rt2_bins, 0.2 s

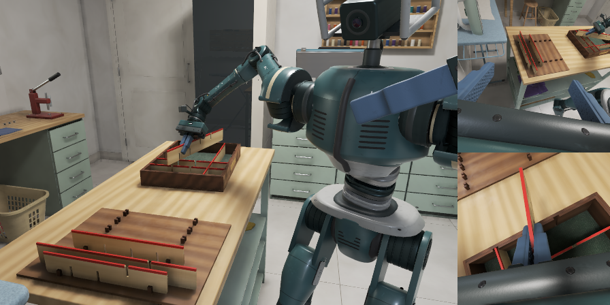R 102 -632 139, 69 20 -69, 28 -96 1, 3. L 504 204 472, 6 -89 -45, -100 -7 0, 110. Base. Camera 837 310 523, -69 -65 -31, -69 72 0

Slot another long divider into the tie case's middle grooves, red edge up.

0 99 121 126 127 127 163 255 128 128 128 128 128 128 0 128 128 128
